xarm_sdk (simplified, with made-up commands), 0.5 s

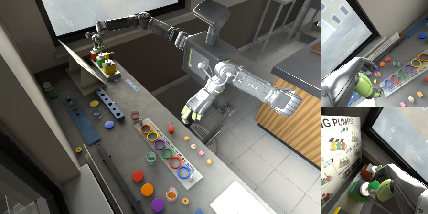R 483 -661 196, -2 -1 -100, 13 -99 0, 19, tips 15 28 124, 24 60 124, 6 65 124, -10 43 55, -22 42 51. L 421 332 347, 1 1 -100, -100 0 -1, 59, tips 15 -10 124, 24 -84 126, 7 -84 125, -10 -40 66, -21 -39 59. Base. Camera 825 694 962, -38 -57 -73, -84 55 1
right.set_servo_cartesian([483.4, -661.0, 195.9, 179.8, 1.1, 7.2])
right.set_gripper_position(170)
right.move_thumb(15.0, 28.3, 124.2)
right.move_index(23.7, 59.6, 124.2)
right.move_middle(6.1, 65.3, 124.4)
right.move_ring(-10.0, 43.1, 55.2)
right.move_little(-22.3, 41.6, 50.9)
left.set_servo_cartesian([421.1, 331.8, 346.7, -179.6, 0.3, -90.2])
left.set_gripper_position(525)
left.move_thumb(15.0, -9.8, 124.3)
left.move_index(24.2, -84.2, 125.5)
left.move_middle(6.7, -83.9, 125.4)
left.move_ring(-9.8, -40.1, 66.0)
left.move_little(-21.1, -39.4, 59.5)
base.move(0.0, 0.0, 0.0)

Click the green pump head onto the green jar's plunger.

right.set_servo_cartesian([482.2, -659.9, 184.5, 180.1, 1.4, 7.2])
right.set_gripper_position(22)
right.move_thumb(20.0, 67.9, 105.0)
right.move_index(21.3, 44.9, 117.7)
right.move_middle(5.1, 44.2, 115.8)
right.move_ring(-10.1, 43.2, 54.9)
right.move_little(-21.9, 41.6, 51.1)
left.set_servo_cartesian([421.2, 332.4, 346.5, -179.7, 0.3, -90.2])
left.set_gripper_position(521)
left.move_thumb(14.9, -10.1, 124.3)
left.move_index(24.2, -85.0, 125.5)
left.move_middle(6.7, -83.7, 125.4)
left.move_little(-21.7, -39.5, 59.0)
base.move(0.0, 0.1, 0.0)
